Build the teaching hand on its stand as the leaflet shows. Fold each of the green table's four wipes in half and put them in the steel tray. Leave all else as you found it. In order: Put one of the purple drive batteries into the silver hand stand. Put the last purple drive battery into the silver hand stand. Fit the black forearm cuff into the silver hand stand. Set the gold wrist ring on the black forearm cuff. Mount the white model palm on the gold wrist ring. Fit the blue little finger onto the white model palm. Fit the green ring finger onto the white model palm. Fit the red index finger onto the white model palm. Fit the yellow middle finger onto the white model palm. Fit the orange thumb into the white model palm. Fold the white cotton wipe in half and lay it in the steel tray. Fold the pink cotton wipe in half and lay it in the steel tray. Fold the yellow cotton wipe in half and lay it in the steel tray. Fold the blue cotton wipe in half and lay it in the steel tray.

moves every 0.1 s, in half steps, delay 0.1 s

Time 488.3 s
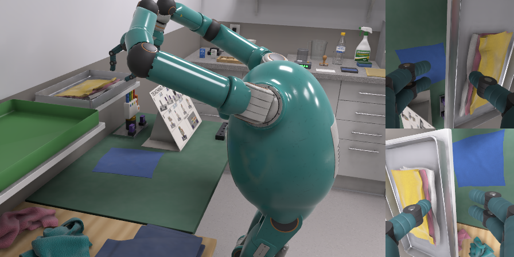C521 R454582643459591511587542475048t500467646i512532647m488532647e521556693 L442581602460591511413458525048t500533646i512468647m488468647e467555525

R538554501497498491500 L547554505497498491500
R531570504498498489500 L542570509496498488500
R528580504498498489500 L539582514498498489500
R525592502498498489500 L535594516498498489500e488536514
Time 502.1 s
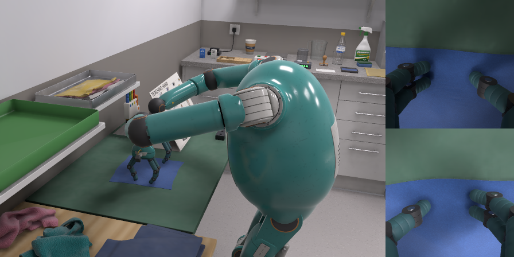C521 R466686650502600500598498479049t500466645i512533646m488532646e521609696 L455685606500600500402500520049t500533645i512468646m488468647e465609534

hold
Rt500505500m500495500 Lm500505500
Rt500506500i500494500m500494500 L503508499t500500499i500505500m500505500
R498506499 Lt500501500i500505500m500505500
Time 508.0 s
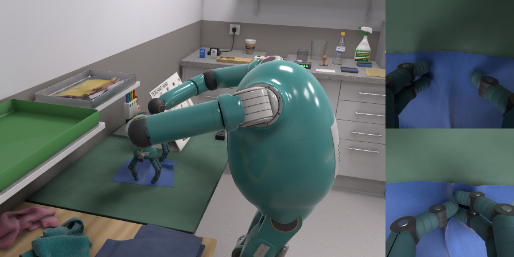C521 R466686650502600500598498479000t500501640i512512644m488509645e521609696 L457685606500600500401500515051t500535645i512468646m488467646e465609534

Lt500497500
hold
Lt500496500m500499501
Li500497501
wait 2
Lt500495500i500501501m500503500
Li500504500m500505500
L506510502t500499500i500505500
L504510501i500505500m500505500
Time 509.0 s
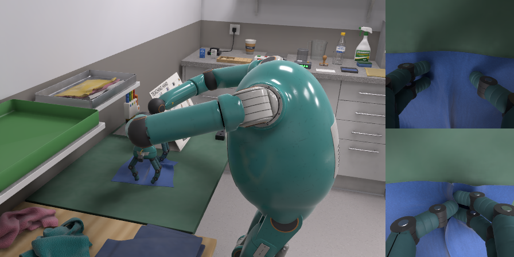C521 R466686650502600500598498479000t500501640i512512644m488509645e521609696 L457685606500600500401500515048t500534646i512468647m488469647e465609534

Lt500499500m500505500
Lt500499500i500505500m500505500
Lm500506500
Lt500499500i500505500
Lt500499500i500505500m500506500
Lt500499500i500505500m500501500
L499508502t500499500i500506500m500501499
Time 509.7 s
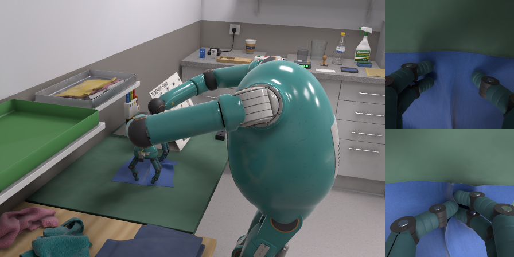C521 R466686650501600500598499479000t500501640i512512644m488509645e521609696 L457685606501600500401501515048t500537646i512472647m488472647e465609534

Li500501500m500502499
Lt500489498i500509498m500510498
Lt500477494i500518495m500517495
Lt500468489i500526491m500523492
L500508500t500474490i500524492m500520493
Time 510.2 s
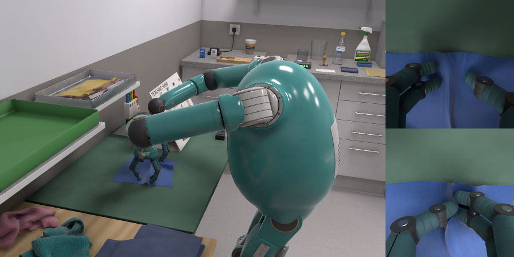C521 R466686650502600500598498479000t500501640i512512644m488509645e521609696 L457686606501600500401501515012t500516640i512486643m488489642e465610534

Lt500484494i500517495m500516495
L500504500t500491498i500511498m500511498
L500508500t500490497i500511497m500512497
Lt500488495i500512496m500513495
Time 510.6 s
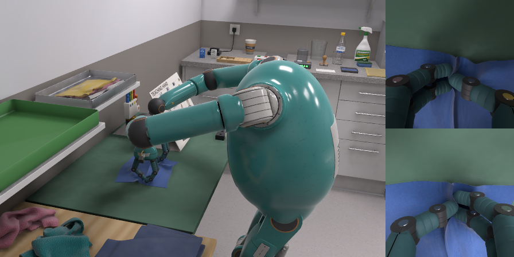C521 R466686650501600500598499479000t500501640i512512644m488509645e521609696 L457686606501600500401501515000t500508639i512496642m488497642e465610534

Lt500487494i500513495m500514494
Lt500486494m500514494
Lt500485493i500513494
Li500514494m500515493
R500502500 L498506499
R500500500 L498504499t500484492
R500496500 L498498499i500515493m500515492
R500490500 L498492499m500516492
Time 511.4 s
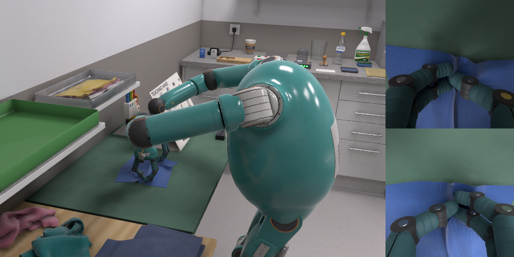C521 R466686650502600500598498479000t500501640i512512644m488509645e521609696 L457686606501600500401501515000t500508640i512497643m488497643e465610534

R500482500m500480490 L500484500500502500500t500483491
R500476500501500503500 L502476501i500516492m500517492
R502474501 L501472498499500502500
R502474501501500503500 L501470498501500503500t500482490m500517491
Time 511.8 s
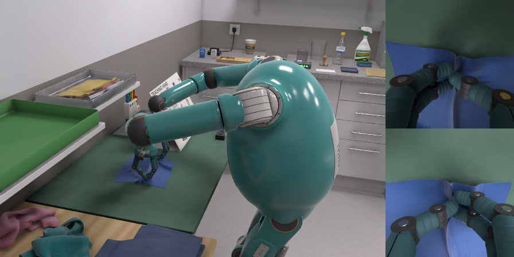C521 R466682650500600500598500479000t500501640i512512644m488509645e522606698 L457682606500600500401500516000t500508641i512497644m488498644e464607534

R503470499501500503500 L501466498501502503500i500516491
R505466496499500504500 L502464497499502504500t500481490
R505460496501502506500 L502460497501502506500
R505458496501502506500 L502458497501502506500
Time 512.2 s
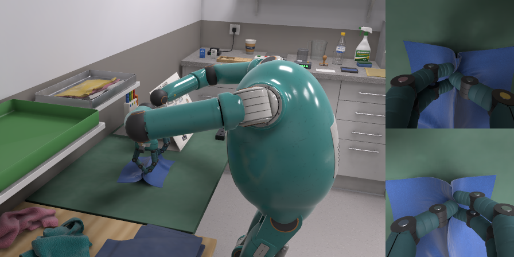C521 R467675650497600500598503479000t500501640i512512644m488509645e523602700 L458674606497600500401497517000t500508641i512497644m488498644e463602532

R503454495 L503454495499502504500i500517491m500517490
R504450493502500504500 L503450495499502504500m500518490
R505446492501500506500 L502446494501502506500
R504444493501502506500 L502446494501502506500
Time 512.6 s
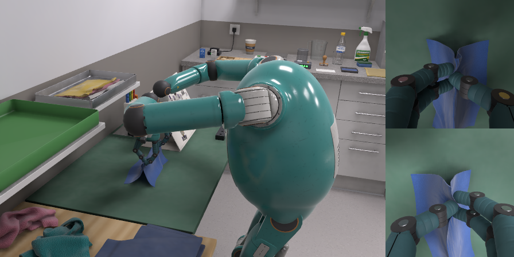C521 R468664649493600502597507478000t500501640i512512644m488509645e523597702 L458663605493600501402493518000t500508642i512497644m488498644e462596530

R504444493501502506500 L500444493501502506500t500481489
R504440491502502508500 L502442494502502508500
R504436491502502511500 L501436491501502513500
R505430489503502514500 L501430491503504514500
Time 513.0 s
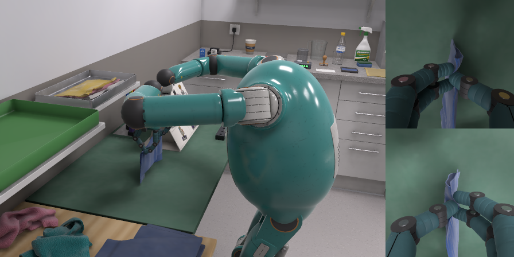C521 R468651647487599503596513477000t500501640i512512644m488509645e524590703 L458650603487599503403486520000t500508642i512497644m488498645e461588527

R506426487505502515500 L502426489503504514500
R506422487505502515500 L500422488503504514500
R504420486503500514500 L500420488503504514500
R504418486503500514500 L500420488503504514500
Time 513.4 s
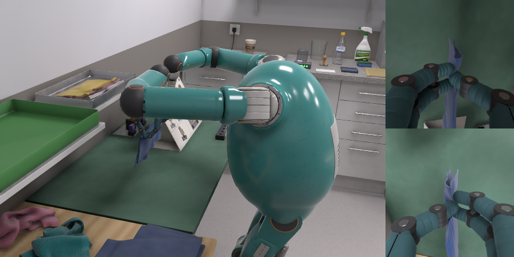C521 R469634645476597506594525476000t500502640i512512644m488509646e524582703 L458633601476597506406475522000t500508642i512497644m488498645e462579523

R503416488505502515500e501450496 L499418490503502517500e506446487
R502416489505502515500e501448496 L501416491503502517500
R503418492503502514500 L502418494503504514500
R503420495503502514500 L498420496503504514500
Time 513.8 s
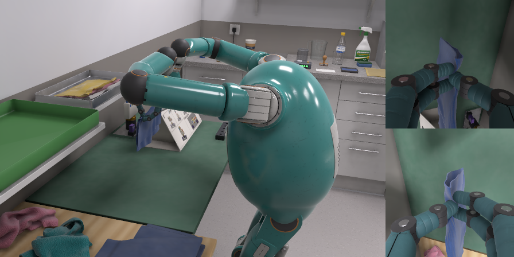C521 R470616642465593509590536477000t500502640i512512644m488509646e524572702 L458615599465593509410464523000t500508642i512497644m488498645e463568521

R498418496503502514500 L496418499503502514500
R495418497503502514500i500484493 L493418500503500514500
R491414496503500514500 L487414498503500514500
R487412498506500513500 L482414498503500514500
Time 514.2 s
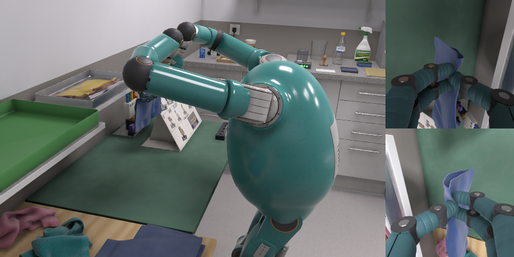C521 R469598641456589512586546476000t500502640i512512644m488509646e525563700 L457597599455589512414454523000t500507641i512497644m488498645e466559521

R481414497506502513500e505444482 L479414498503502514500e521446490
R478418497504502512500e512438482 L477418499504502512500e528440487
R476424496503500514500e509450482 L475424498506500513500e524454489
R473430497503500514500 L474430500505500515500
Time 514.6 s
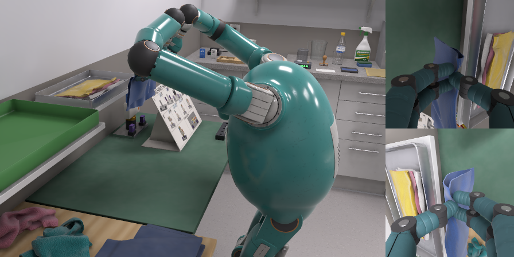C521 R464578641447584515580555477000t500502640i512512644m488509646e526550696 L452578598447584515420445523000t500507641i512497645m488498645e471547518

R471446497504500512500 L471446497503500514500
R469452499504502512500 L468452498504502512500
R466462501503502509500 L464462500503502509500
R459468504502500508500 L461466505501500506500
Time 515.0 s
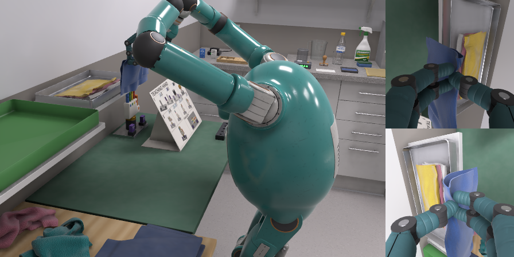C521 R458567641440578518575562478000t500502640i512512644m488509646e525547692 L446566598440578518425437522000t500507641i512497645m488498645e472545518

R453470510 L452470511501500506500
R446472513501500506500 L445472514501500506500
R440474515503500507500 L439476517501500506500
R435478519503500507500 L435478519503500507500
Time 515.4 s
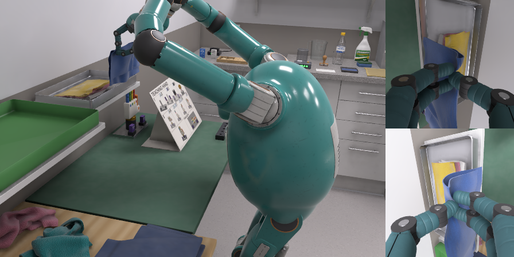C521 R447560643437575518572566479000t500502640i512512644m488510646e522546688 L435559600437576518427434521000t500507641i512497645m488498645e472544522

R430480523501500506500 L428482522503500507500
R427484524501500506500 L424484524501500506500
R430488523501500506500 L428490522501500506500
R435494522501500506500 L436492520501500506500
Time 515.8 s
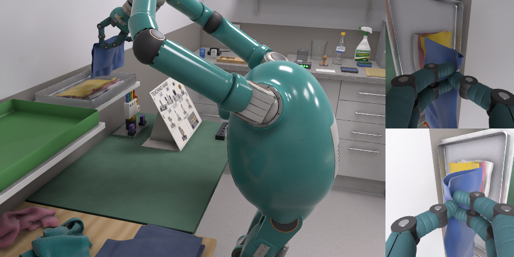C521 R431556648434573519570568480000t500502640i512512644m488510646e517546682 L419555605434573519430432520000t500507641i512497645m488498645e471545529

R451496516 L451496516501500506500
R465498510501500503500 L465498513
R481498507 L481500507
hold
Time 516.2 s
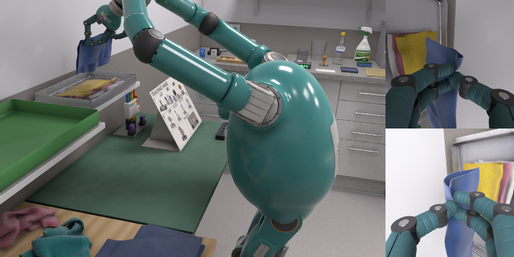C521 R421555651433572519569570480000t500502640i512512644m488510646e515547678 L409554608432571519432430520000t500507641i512497645m488498645e470546534

R500500500502500501500
hold
hold
hold
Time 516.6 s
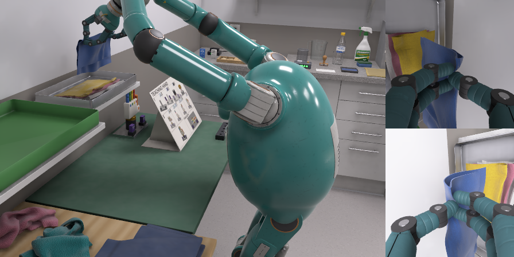C521 R421555651432571520568570481000t500502640i512512644m488510646e515547678 L409554608432571519432430520000t500507641i512497645m488498645e470546534

hold
hold
hold
hold
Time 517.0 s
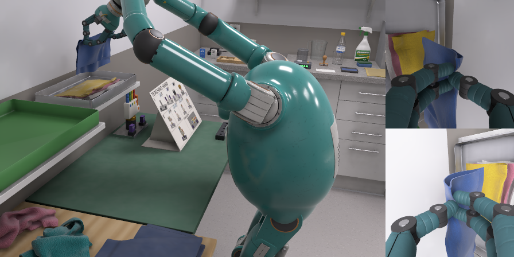C521 R421555651432571520568570481000t500502640i512512644m488510646e515547678 L409554608432571519432430520000t500507641i512497645m488498645e470546534

hold
hold
hold
hold
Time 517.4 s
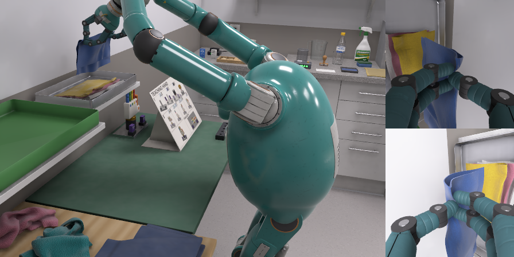C521 R421555651432571520568570481000t500502640i512512644m488510646e515547678 L409554608432571519432430520000t500507641i512497645m488498645e470546534

hold
R491502503 L492500502
R481502507 L480502506
R467506510 L467506510
R459506511 L459508511502500501500
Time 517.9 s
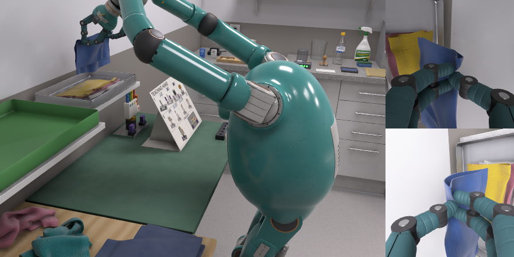C521 R417556652432571520568570480000t500502640i512512644m488510646e513547676 L405555609432571519432430520000t500507641i512497645m488498645e470546537

R455510511 L453510513
R453512513 L452512511
R458514513 L456514512
R463516512501500503500 L463516512
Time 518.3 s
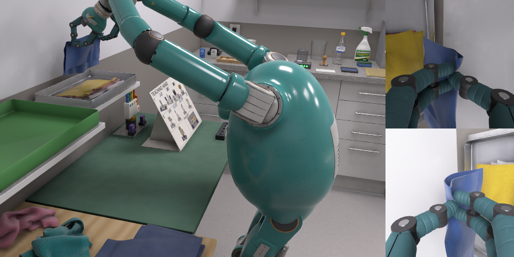C521 R407558655433571519568570480000t500502640i512512644m488510646e509549669 L395557612432571520432429519000t500507641i512497645m488498645e470548543

R466520509 L467520510
R468526508 L470524509501500503500
R473528509 L473528509
R478528507501500503500 L477530506
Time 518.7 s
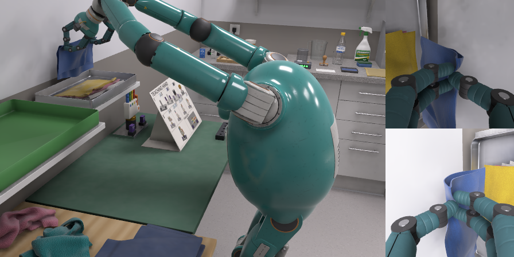C521 R400563657432570520568571481000t500502640i512512644m488510646e506552664 L388562614432570520433429519000t500507641i512497645m488498645e470552548

R485530505 L485528505502500501500
R492528502 L493526503
R497524501 L497526501
R500524500 L500526500
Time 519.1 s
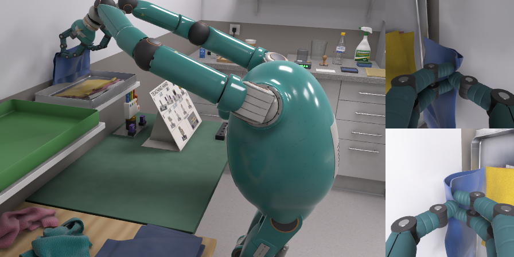C521 R398569657431570520567572481000t500502640i512512644m488510646e505555666 L386568615431570520433428519000t500507641i512497645m488498645e468555547

R500524500499500497500 L503526499498500499500
R503524499 L503524499499500497500
R507524497499500494500 L507522497499500494500
R510524499498500492500 L509522497498500492500
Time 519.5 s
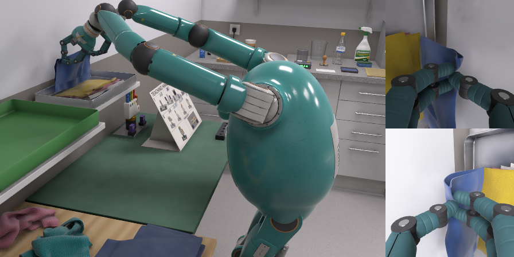C521 R399575657433571519569570480000t500502640i512512644m488510646e505558668 L387574615433571520431430519000t500507641i512497645m488498645e467557546

R515522495497500491500 L515522495498500489500
R520524494496500488500 L520524494496500488500
R522524493496500488500 L523524494496500488500
R522524493496500488500 L522524493496500488500
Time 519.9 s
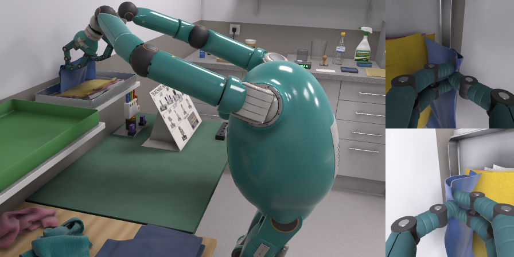C521 R403580656439577518574564479000t500502640i512512644m488510646e505559670 L391579614439577518426436521000t500507641i512497645m488498645e466558545

R520522494497500486500 L522522493496500488500
R523522494495500485500 L523522494495500485500
R523522494495500485500 L523522494497500483500
R523520494495500485500 L522520495497500483500
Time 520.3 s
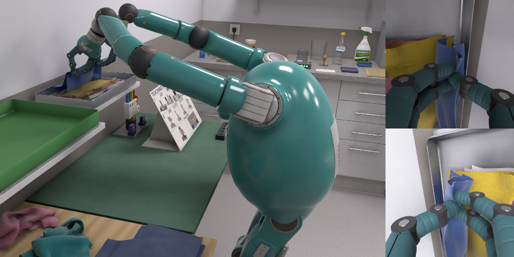C521 R408585655447584515580555477000t500502640i512512644m488510646e505560670 L396584612447584516420445523000t500507641i512497644m488498645e466559544

R523520494495500482500 L523520494494500484500
R524520492495500482500 L526520493494500484500
R524520492495500482500 L524520492495500482500
R524518492495500482500 L524516492495500482500
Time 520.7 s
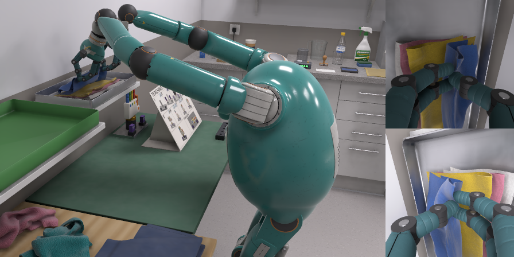C521 R413590653458590512587544475000t500502640i512512644m488510646e505560670 L402589610458590512413456525000t500507641i512497644m488498645e466560545

R523516494495500485500 L523516494495500485500
R520514494497500486500 L522514493497500486500
R519512496496500488500 L519512493496500488500
R516510494497500491500 L516508494497500491500
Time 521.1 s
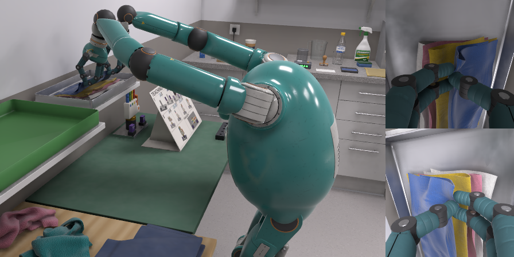C521 R418593651468594509591533474000t500502640i512512644m488510646e505561669 L407592609468594509409466526000t500507641i512498644m488498645e466561545

R511508498498500492500 L513506499498500492500
R508506498499500494500 L508504498499500494500
hold
R503500499
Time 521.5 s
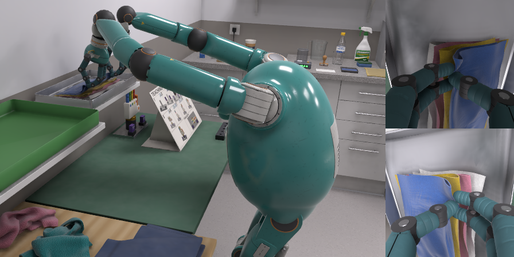C521 R420594651472596508592530474000t500502640i512512644m488510646e504561669 L409593608472596509408470526000t500507641i512498644m488498645e466561545

hold
R500500500
hold
R503502499 L506502499
R509502497 L509504497
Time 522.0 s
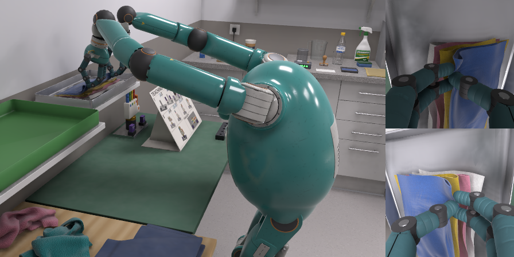C521 R421594651471596508592530474000t500502640i512512644m488510646e505561669 L409593608472595508408470526000t500507641i512498644m488498645e466561545

R514504497 L512504496
R515504495t500516490 L515504495
R509504497t500509494i500488495m500485493 L511504498t500487494i500511494m500511494
Rt500495501i500496499m500496498 Lt500498500i500498499m500498499
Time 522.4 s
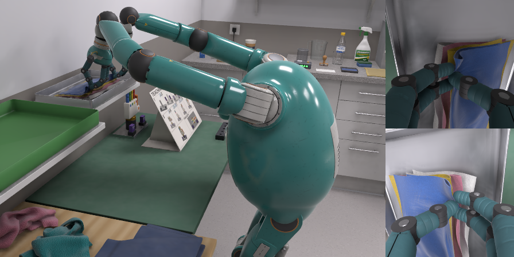C521 R423595650471595508592530474000t500502640i512512645m488509646e506562673 L412594608471595508408470526000t500507642i512498644m488498645e465562542

R500500500t500485505i500501502m500504501 Lt500507504i500490502m500489502
Rt500483505i500502502m500505501 Lt500509504i500489502m500488502
Rt500485505i500503502m500505501 Lt500509504i500490502m500489502
Rt500494502 Lt500503501i500495501m500495501
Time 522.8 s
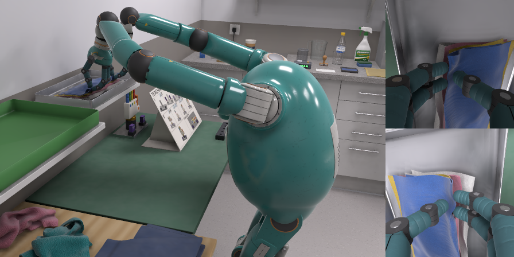C521 R423595650472596508592530474011t500485645i512513646m488513646e506562673 L412594608472596508408470526011t500515646i512487646m488487647e465562542

Rt500499500m500501500 Li500499500m500499500
Rt500498500i500504500m500504500 Lt500503500i500497500m500497500
Lt500503500
R500498500t500497500i500504500m500504500 L500498500t500503500i500497500m500497500
R500496500t500496500i500504500m500504500 L501496498t500504500i500496500m500496500
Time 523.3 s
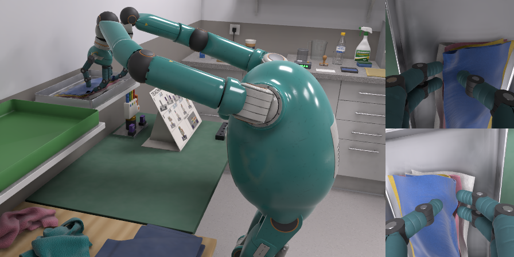C521 R423595650472596508592530474019t500482646i512517647m488517647e506562673 L412594608472595508408470526019t500518646i512483647m488483647e465561542

R501492498 L501492498
R503488499t500495500i500505500m500504500 L500488500t500505500i500495500m500495500
R503484499501500503500 L502484501502500501500t500503500m500497500
R503478499501500506500t500495500i500505500m500505500 L504478501502500504500t500505500i500495500m500495500
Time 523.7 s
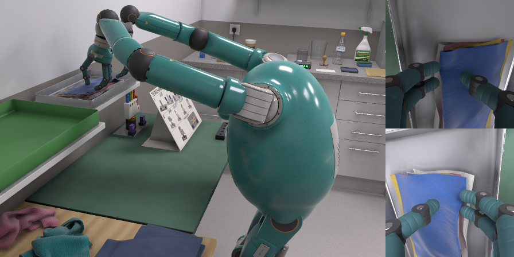C521 R424592650471595508592530474028t500477646i512522647m488522647e506561673 L412591608471595509408470526028t500523646i512478647m488478647e465560542

R506470499501500506500 L506470499500500507500t500503500m500497500
R508462498502500508500t500495500i500505500m500505500 L507462497501500510500t500505500i500495500m500495500
R510456499504500512500t500497500 L509456497504500512500t500503500i500497500
R512448496505500515500t500494500i500506500m500507500 L514450497506500513500t500507500i500493500m500493500
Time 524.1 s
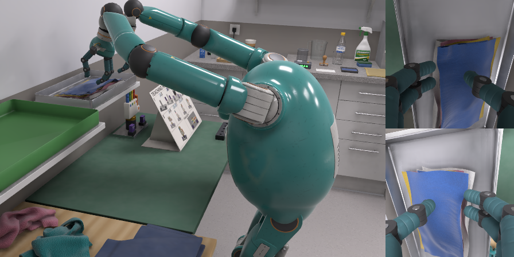C521 R425585650465593510589537475038t500472646i512527647m488527647e508557675 L413583607465593510411463526038t500528646i512473647m488473647e466557539

R516444494505500515500i500505500 L518444495505500515500i500495500
R519452493502500511500m500504500 L519452493502500511500
R519464496502500508500 L518466495502500508500
R511482498 L508482498
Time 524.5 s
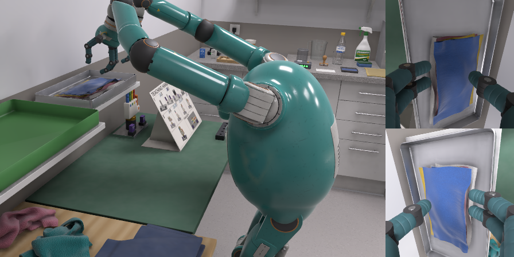C521 R429574648456589512586545475048t500467646i512532647m488532647e512553678 L417573606456589513414455525048t500533646i512469647m488468647e468552535

L501494498
hold
hold
R507498497t500496500i500504500m500504500 L508498498t500503500i500496500m500497500
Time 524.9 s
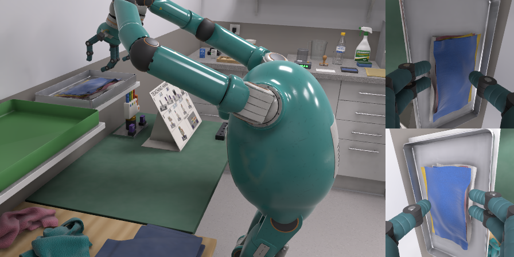C521 R429574648456589512586546475048t500467646i512532647m488532647e512553679 L417572606456589513414454525048t500533646i512468647m488468647e468552535

R517496497t500488500i500512500m500512500 L517494497t500512500i500488500m500488500
R527492496t500480500i500520500m500520500 L524492492t500520500i500480500m500480500
R533494493499500497500m500517500 L533494490499500497500i500483500
R542494491 L540494486
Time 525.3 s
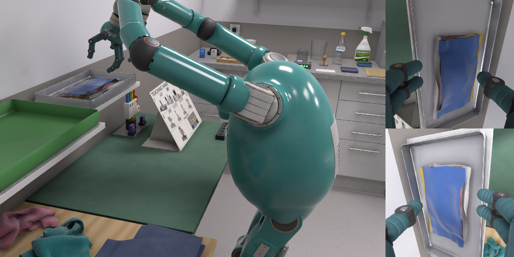C521 R434572647457589512586545475082t500450646i512549647m488549647e514552681 L422571604457589513414455525082t500550646i512451647m488451647e468551532

R549496491 L544496484m500496499
R552496494 L548496481
R552498494499500497500t500497500i500503500m500503500e522490524 L550498482499500497500t500503500i500497500m500497500
R552502494499500494500t500488500i500511500m500511500e523486523 L549502480498500496500t500511500i500489500m500489500e511482472
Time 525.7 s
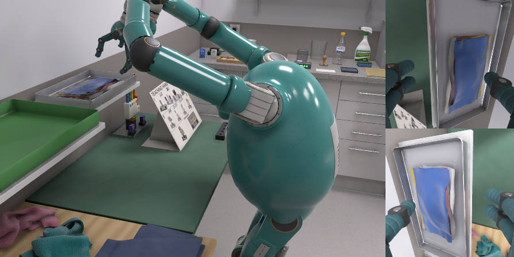C521 R446571646457590512586545475090t500446646i512553647m488553647e518551687 L433570601457589513414455525090t500554646i512447647m488447647e469550526

R554504495t500481499i500515500m500515500e528482523 L549506480499500494500t500519499i500485500m500482500e514474468
R557508497498500496500t500483500i500517500m500516500e531482525 L550508478499500494500t500517500i500483500m500483500e511484469
R560512496499500494500i500512500m500512500e528490526 L553512477499500494500i500488499m500489499
R559514498499500494500t500496500 L554514476499500494500t500505500
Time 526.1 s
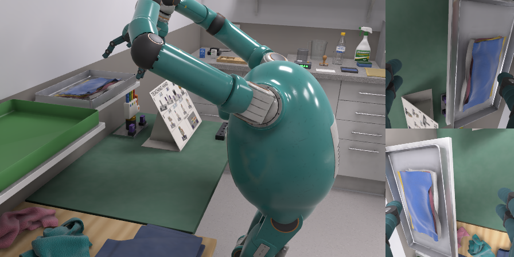C521 R458573645460591512587542475126t500426646i512572647m488572647e525547693 L444572596460591512413458525126t500574646i512428647m488427647e471547519

R556522498497500493500i500502500m500502500 L553522475497500493500t500501500
R553522499 L547520476i500499500m500499500
R548522500498500496500 L542520480498500496500
R536516500 L532518485499500494500
